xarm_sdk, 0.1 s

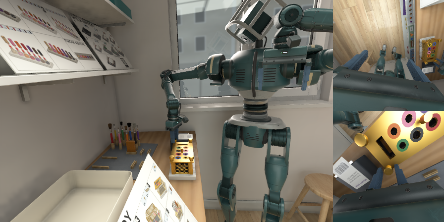R 301 -375 113, 0 -1 -100, 100 3 0, 33. L 402 112 432, 0 0 -100, 0 -100 0, 110. Base. Camera 1092 108 517, -81 -54 -24, -54 84 -6
right.set_servo_cartesian([301.5, -375.0, 112.8, -179.8, 0.3, 91.9])
right.set_gripper_position(257)
left.set_servo_cartesian([401.8, 111.7, 431.9, 180.0, 0.0, 0.1])
left.set_gripper_position(850)
base.move(0.0, 0.0, 0.0)

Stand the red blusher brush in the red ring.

right.set_servo_cartesian([301.4, -374.9, 118.9, -179.9, 0.3, 91.9])
right.set_gripper_position(295)
left.set_servo_cartesian([401.6, 111.8, 432.0, 180.0, 0.0, 0.1])
base.move(0.1, -0.2, 0.0)
